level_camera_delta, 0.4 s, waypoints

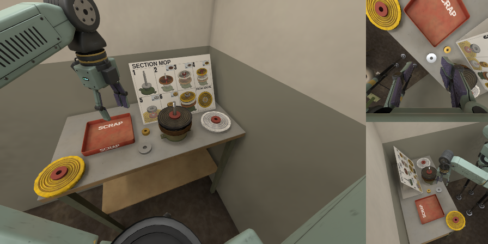R -221 269 351, -1 100 0, 35 0 94, 64. Camera 1315, 0 68 73, 100 0 0

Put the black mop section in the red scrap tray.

R631507571500500499500
